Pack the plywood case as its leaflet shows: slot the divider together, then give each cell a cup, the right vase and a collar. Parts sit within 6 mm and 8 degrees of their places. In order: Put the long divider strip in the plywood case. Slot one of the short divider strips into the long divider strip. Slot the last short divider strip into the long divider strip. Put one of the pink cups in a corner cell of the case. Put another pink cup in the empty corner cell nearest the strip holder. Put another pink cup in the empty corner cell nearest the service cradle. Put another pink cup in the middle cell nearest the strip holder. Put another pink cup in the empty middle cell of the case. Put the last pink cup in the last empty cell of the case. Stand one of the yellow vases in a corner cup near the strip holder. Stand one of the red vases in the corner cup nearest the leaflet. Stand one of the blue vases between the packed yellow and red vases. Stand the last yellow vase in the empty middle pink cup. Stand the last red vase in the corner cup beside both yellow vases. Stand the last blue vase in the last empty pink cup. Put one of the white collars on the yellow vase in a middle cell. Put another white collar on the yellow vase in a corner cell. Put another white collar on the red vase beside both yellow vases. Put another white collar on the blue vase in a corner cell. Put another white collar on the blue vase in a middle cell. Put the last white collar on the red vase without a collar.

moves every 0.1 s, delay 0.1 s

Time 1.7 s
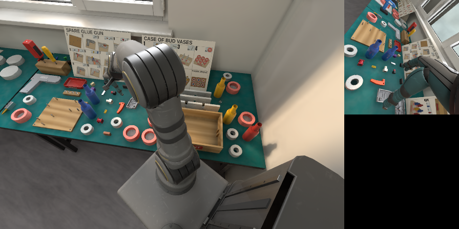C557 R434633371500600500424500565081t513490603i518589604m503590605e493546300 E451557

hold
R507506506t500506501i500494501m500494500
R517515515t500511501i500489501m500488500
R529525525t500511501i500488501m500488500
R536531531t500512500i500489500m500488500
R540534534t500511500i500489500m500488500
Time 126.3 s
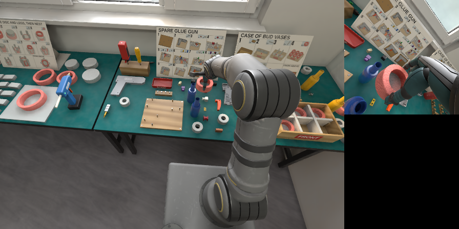C557 R547641390500600500524500597051t512496604i512582605m505537554e545554296 E504557

R577500492500509500500
R576500488500509500500
R575500485500509500500
R574500481500509500500e533503491
R573500477500509499500
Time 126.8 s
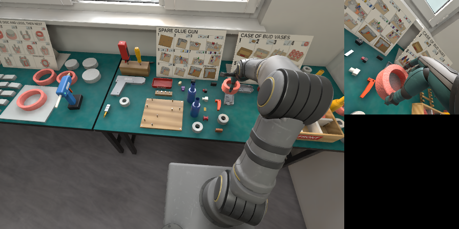C557 R580641386499600500537500593051t512496604i512582605m505537554e558554295 E504557

R572500474500509499500
R571499472500508500500
R571500471500508500500t501508501
R571500470500509500500
R570500470500509500500
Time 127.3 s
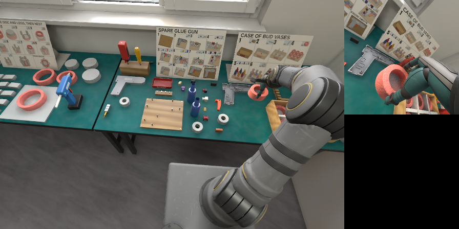C557 R611641375500600500548500588051t512496604i512582605m505537554e571556289 E504557

R570500470500509500500
R570500470500509500500
R570500470500509500500
R570500470500509500500
R570501470500509499500
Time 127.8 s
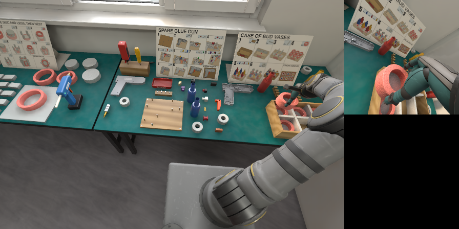C557 R641641362499600500559500580051t513496604i512581605m505537554e583563285 E504557

R569507470500509499500
R567516472500510499500
R558532475500511500500
R547546480500511499500
R530553487500510499500
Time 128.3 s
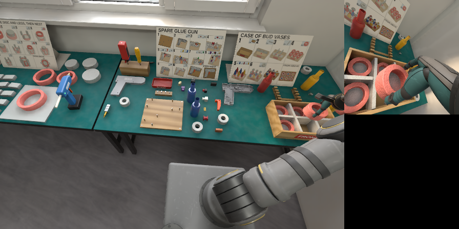C557 R670648350499600500570501571051t513496604i512581605m505537554e595578285 E504557

R516550494500508499500
R506534498
R501517500
hold
hold
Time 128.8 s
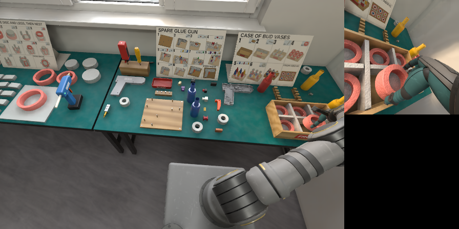C557 R676664348500600500576500565051t513496604i512581605m505537554e598586287 E504557

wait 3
R499500501
hold
hold
R500503503499500499500
R500505504
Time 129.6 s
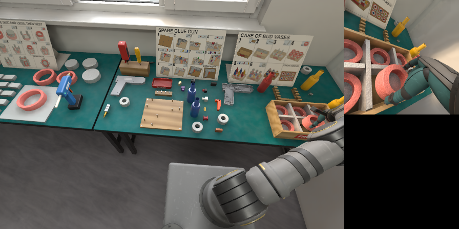C557 R676664348500600500576500565051t513496604i512581605m505537554e598586288 E504557

R500508504498500499500
R500509501499500499500
R500510500
R499509500
R499506500
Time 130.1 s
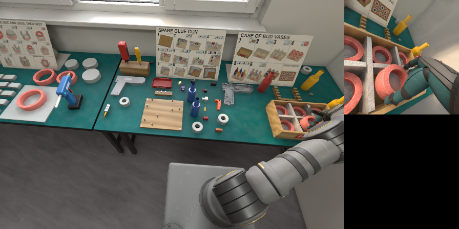C557 R676668349501600499576500565051t513496604i512581605m505537554e598589289 E504557

hold
hold
R500500500
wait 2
Rt499508501i501492501
R500504501
R500512501
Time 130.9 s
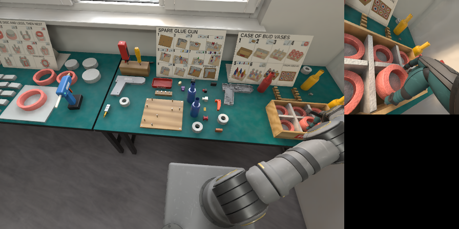C557 R676669349501600499576500565051t513496604i513581605m505537554e599589289 E504557

R500522501
R499529500
R499529500
R500523500
R500516500
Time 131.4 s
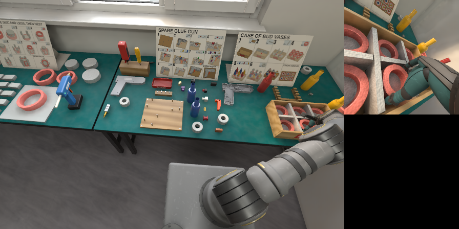C557 R675679349501600499576500565051t512496604i513581605m505537554e600596290 E504557

hold
hold
Rt501508501
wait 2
Rt501504501i500496501
Rt499500500i500499500
Rt500499500i500501500
Rt500498500i500501500
Rt500498500i500502500
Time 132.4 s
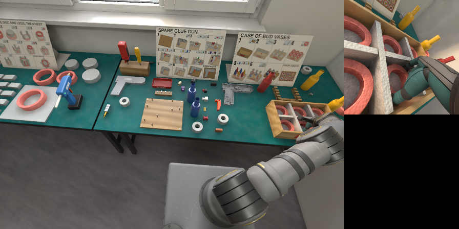C557 R676682349501600499576500565054t512493604i513584605m505537554e600598291 E504557

Rt500498500i500502500
Rt500496499i500506499m500500503
Rt501497499m500500505
Ri500503499m500499506
Rm500500505
Ri500499500
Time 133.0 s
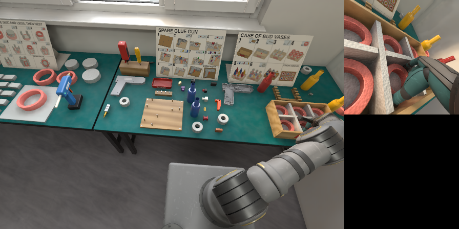C557 R676682349501600499576500565061t512489603i513590604m505536560e600598291 E504557

hold
hold
hold
hold
hold
hold
hold
hold
hold
hold
Rm500500501
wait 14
R499491500
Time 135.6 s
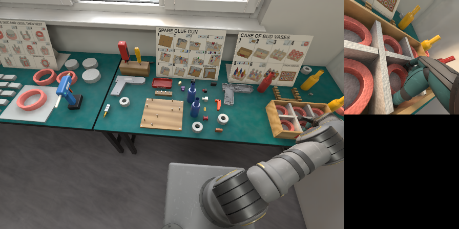C557 R676682349501600499576500565061t513489603i513589604m505537563e600598291 E504557

R499481500
R500467500
R500457500500502500500
R500447501500508500500
R500440501500515500500
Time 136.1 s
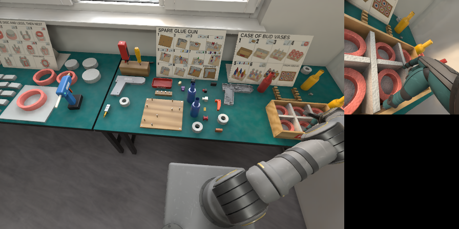C557 R676668349501600499578500563061t513489603i513589604m505537563e598588290 E504557

R500435501500520500500
R500434500500522500500
R499433500500522500500
R499434500500522500500e482482508
R499434500500523501500e486489507
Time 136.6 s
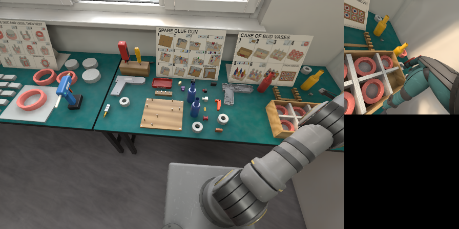C557 R676640349501600499593500536061t513489603i513589604m505537563e588576295 E504557

R497437500500523501500
R487446499500523500500
R474458497499522500500
R458474495499522500500
R446487492499523500500
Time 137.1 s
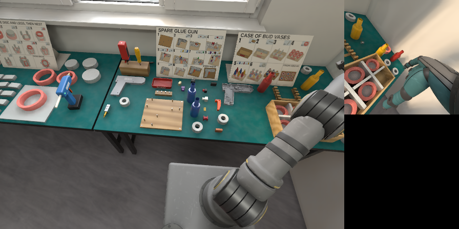C557 R668619348500600499600500503061t513489603i513589604m505537563e579569298 E504557

R438496491500523500500
R436500490500522500500
R442508491500522501500
R451518492499522501500
R466535495499523501500
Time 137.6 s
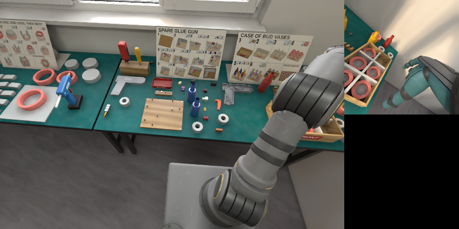C557 R644620344500600501595500470061t513489603i513589604m505537563e561557297 E504557

R480548497499522501500
R491554499499521500500
R497549500500517500500
R499533500500511500500
R500516500
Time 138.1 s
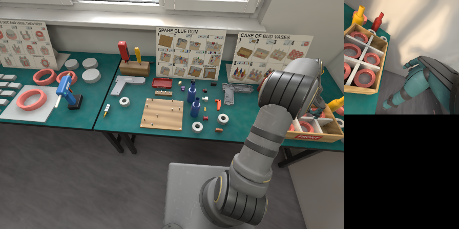C557 R638639343500600500583500444061t513489603i513589604m505537563e561564306 E504557

R500505500500502500500
hold
R500500500
hold
hold
B502495500
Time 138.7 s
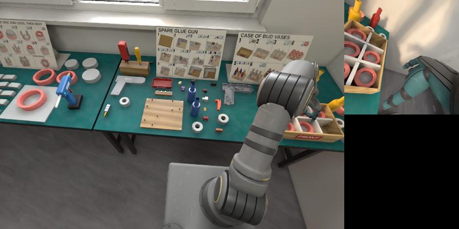C557 R638640343500600500582500443061t513489603i513589604m505537563e561565306 E504557

B505487500
B508477500
B510468500
B513460500
B516453500
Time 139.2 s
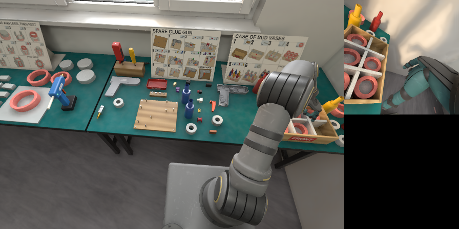C557 R639640343500600500582500443061t513489603i513589604m505537563e561565307 E504557

B518447500
B520441500
B521437500
B522434500
B523433500
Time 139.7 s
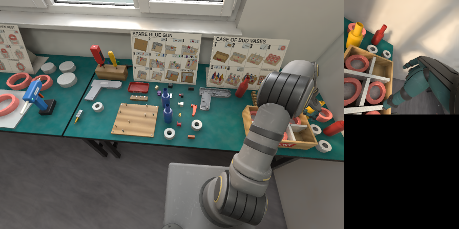C557 R638640343500600500582500443061t513489603i513589604m505537563e561565306 E504557

B523432500
B522433500
B521436500
B520440500
B519444500
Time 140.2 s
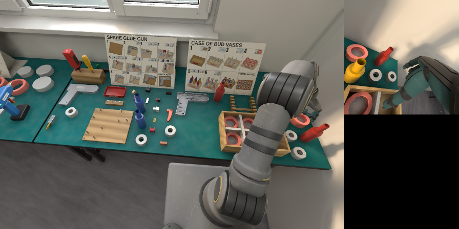C557 R638640343500600500582500443061t513489603i513589604m505537563e561565306 E504557

B517450500
B514457500
B512465500
B509474500
B506483500
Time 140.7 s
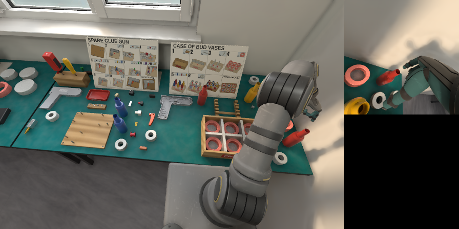C557 R638641343500600500582500443061t513489603i513589604m505537563e560565306 E504557

B503492500
hold
hold
hold
hold
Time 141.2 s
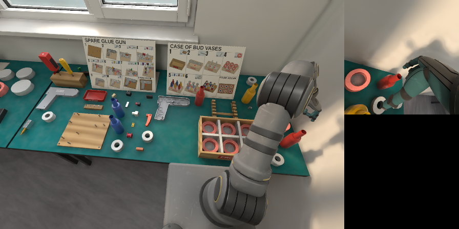C557 R638640343500600500582500443061t513489603i513589604m505537563e561565306 E504557

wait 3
R505514506
R510529511
R515543517
R518549519
R519553521
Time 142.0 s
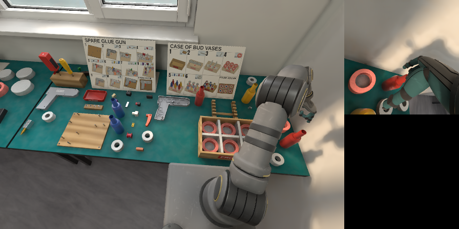C557 R643652348500600499582500443061t513489603i513589604m505537563e566575312 E504557

R519553521
R517549519
R514542516
R509527510
R504513505
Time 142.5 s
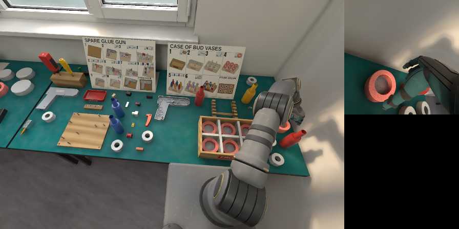C557 R649672355500600499582500443061t513489603i513589604m505537563e574596317 E504557

hold
R500500501
hold
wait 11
R501510500
R501519500
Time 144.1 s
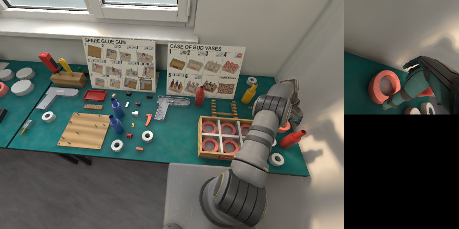C557 R650673356500600500582500443061t513489603i513589604m505537563e575597317 E504557

R501523500
R500520500
R499517500
R499515500
R500510500
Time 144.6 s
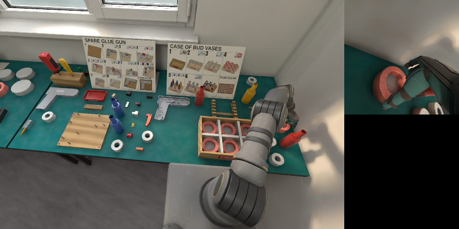C557 R650682356500600500582500443061t513489603i513589604m505537563e576603317 E504557

hold
hold
Rt500509502i500492502
Rt500511502i500489502
hold
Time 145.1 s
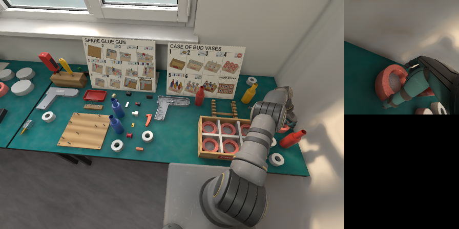C557 R650684356500600500582500443055t513493604i513584605m505537563e576604317 E504557

Rt500505501i500495501
Rt500509502i500492502m500500498
Rt500509502i500491502m500500497
Rt500510502i500490502
Rm500500497
Rm500500497
hold
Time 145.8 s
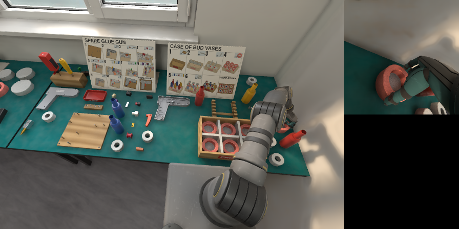C557 R650683356500600500582500443052t513495604i513582605m505537558e576604317 E504557

hold
Rm500500497
hold
R501500500
hold
hold
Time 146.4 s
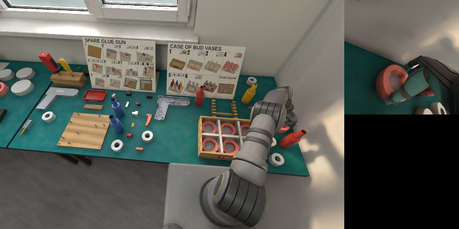C557 R650683356500600500582500443051t512495604i513582605m505537555e576605317 E504557

hold
R500488499
R500474499
R500457500
R500446500500501500500
R500438500500502500500
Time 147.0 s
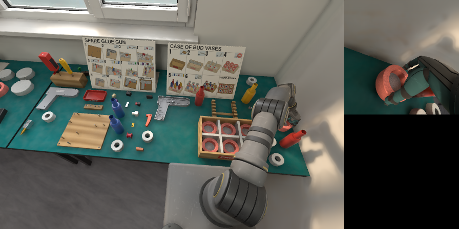C557 R650674355500600500582500443051t512496605i513582605m505537555e575596317 E504557

R499434499500503500500
R494434496500504500500
R487438492500505500500
R473451482499506500500
R460466473499506500500
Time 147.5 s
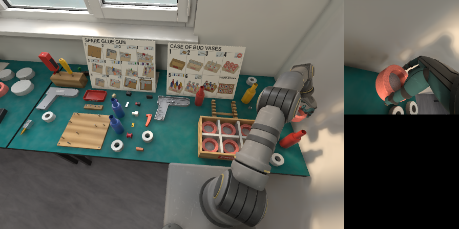C557 R647647354501600501579500439051t512496605i513582605m505537555e569579313 E504557

R449482466499505501500e462447478
R445492463500505501500
R443498462499505501500
R443500461499505501500
R443501462499504501500
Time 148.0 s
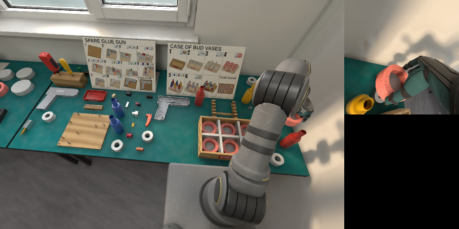C557 R626640339501600501574500433051t512496605i513582605m505537555e553559302 E504557

R443502462499505500500
R444508463499505500500
R448517465499505500500
R458533471499506501500
R469546478499506501500
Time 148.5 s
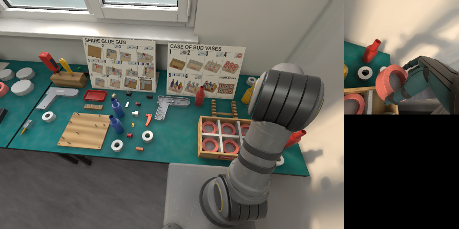C557 R603644323501600501570500428051t512496605i513582605m505537555e545550289 E504557

R482553488499505501500
R492550495500504501500
R498534498
hold
R500504500
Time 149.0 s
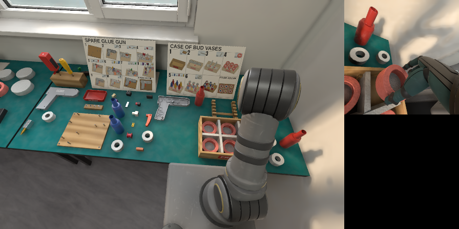C557 R597663319500600500565500424051t512496605i513582605m505537555e544556300 E504557

hold
hold
R500503501499500500500
R499506502498500500500
R500509501
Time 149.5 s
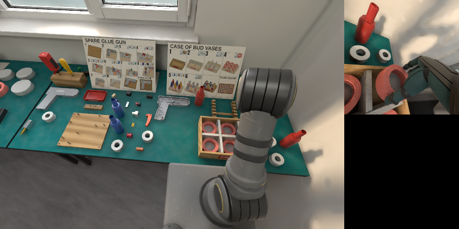C557 R596664319500600499565500424051t512496605i513582605m505537555e544557301 E504557

R501509500
R501510499
R500509500
R500506500
R500503500
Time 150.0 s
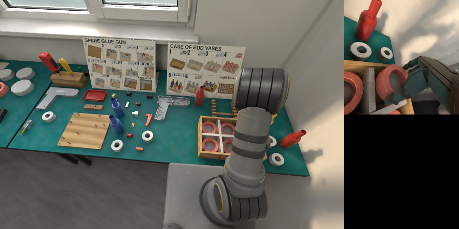C557 R596668319500600498565499424051t512496605i513582605m505537555e544559304 E504557

hold
hold
hold
R501508500t502509501
R501518501499500501500
R500527501
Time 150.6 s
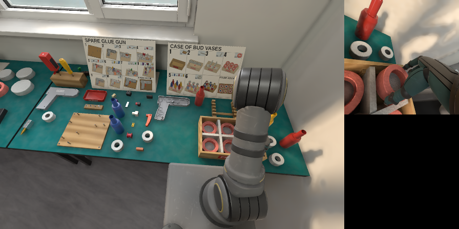C557 R596671319500600498565499424051t514496604i513582605m505537555e544561306 E504557

R500530501
R500527500t499508501
R500520500
R500512500
hold
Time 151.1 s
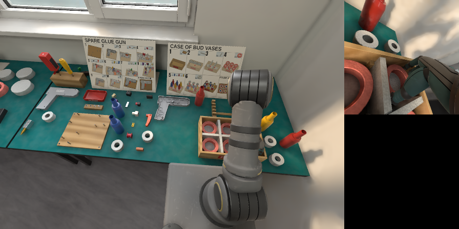C557 R596681319499600497565499424051t513496604i513582605m505537555e545568312 E504557

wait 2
Rt500506501i500494501
Rt500502500i500498500
Rt500499500i500501500
Rt500499500i500501500
Rt500498500i500502500
Rt500498500i500502500
Rt500495499i500504499m500500501
Ri500504499m500500504
Rt500498499m500500505
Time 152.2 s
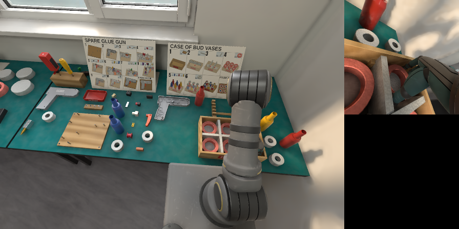C557 R596681319499600498565499424059t513490603i513587604m505537555e545568313 E504557

Rm500500505
Rm500500504
hold
hold
hold
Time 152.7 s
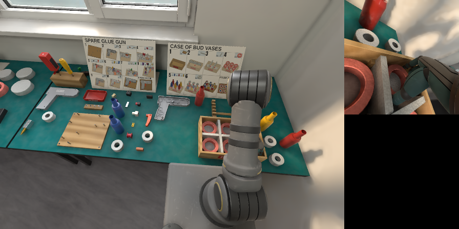C557 R596681319499600498565499424061t513489603i513589604m505537562e545568313 E504557

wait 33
R501493500
R501485500
R501473500e501480482
R500465500
R500461500
R500463500
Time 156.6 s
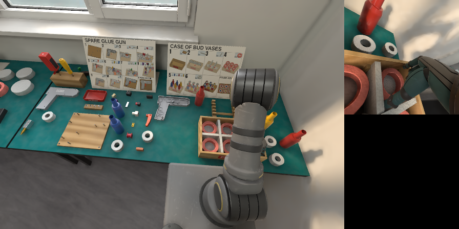C557 R596672319499600498565499424061t513489603i513589604m505537562e545560305 E504557

R500474500
hold
hold
hold
hold
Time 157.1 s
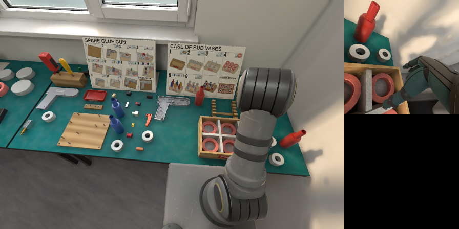C557 R596664319499600498565499424061t513489603i513589604m505537562e544557301 E504557

hold
Rm500500501
Ri501500500m499500508
Ri503500500m499506525
Ri504500500m498529539
Ri504500500m499546534
Rm500543519
Rm499527504
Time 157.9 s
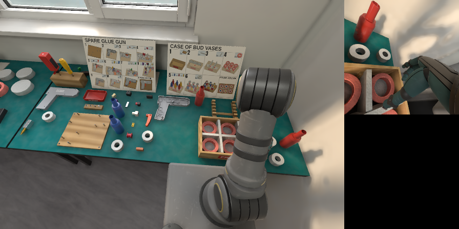C557 R596664319499600498565499424077t513489603i517589604m504568604e544557301 E504557

Rm500514500
hold
Rm500504500
R502498506500497500500t500511502i500490502m500493500
R505494520500491500500t500517502i500485502m500488500
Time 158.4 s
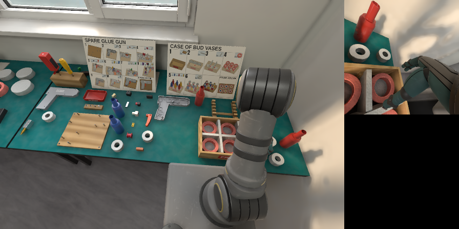C557 R596664319499600498565499424081t513490603i518589604m504589605e544557301 E504557

R508491534500485500500t500517501i500485501
R510489543501481500500t500513500i500489500m500489500
R511488547501479500500t500510500i500490500m500488500
R511487549501478500500t500506500i500496500m500489500
R511487550501477500500i500496500m500495500
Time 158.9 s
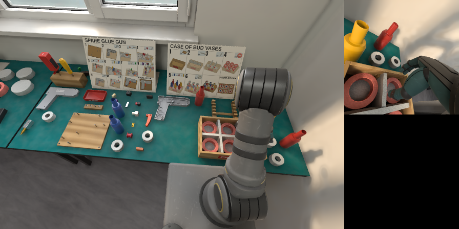C557 R600660334499600498581499441046t513511605i518569606m504571606e544559303 E504557

R511487550501477500500m500500499
R512487549501477499500t500506499i500495499m500500499
R512487549501477500500t499500500i500499500m500499500
R511487549501477500500t500504500i500497500m500497500
R511486549501477500500t500498500i500501500m500498500
